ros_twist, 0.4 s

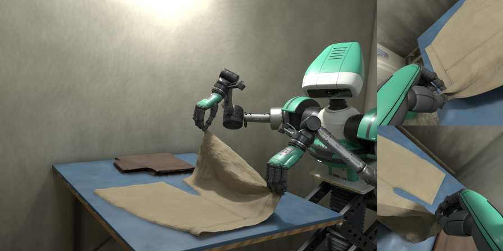R 585 -207 1017, -1 0 -100, 100 3 -1, 0, tips 18 57 119, 21 66 125, 4 58 124, -12 60 121, -27 62 110. L 586 204 893, -2 0 -100, -100 1 2, 0, tips 17 -42 125, 23 -60 125, 2 -55 125, -12 -51 121, -27 -53 109. Base. Camera 1463 1118 1270, -51 -85 -15, -86 51 5

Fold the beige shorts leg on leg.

right_twist: {linear: {x: -0.001, y: -0.001, z: 0.001}, angular: {x: 0.00, y: 0.00, z: 0.00}}
right_gripper: {position: 0.000}
right_thumb: {thumb_x: 0.000, thumb_y: 0.000, thumb_z: 0.000}
right_index: {index_x: 0.000, index_y: 0.000, index_z: 0.000}
right_middle: {middle_x: 0.000, middle_y: 0.000, middle_z: 0.000}
right_ring: {ring_x: 0.000, ring_y: 0.000, ring_z: 0.000}
right_little: {little_x: 0.000, little_y: 0.000, little_z: 0.000}
left_twist: {linear: {x: 0.000, y: 0.000, z: 0.000}, angular: {x: 0.00, y: 0.00, z: 0.00}}
left_gripper: {position: 0.000}
left_thumb: {thumb_x: 0.000, thumb_y: 0.000, thumb_z: 0.000}
left_index: {index_x: 0.000, index_y: 0.000, index_z: 0.000}
left_middle: {middle_x: 0.000, middle_y: 0.000, middle_z: 0.000}
left_ring: {ring_x: 0.000, ring_y: 0.000, ring_z: 0.000}
left_little: {little_x: 0.000, little_y: 0.000, little_z: 0.000}
cmd_vel: {linear: {x: 0.056, y: 0.002}, angular: {z: 0.000}}
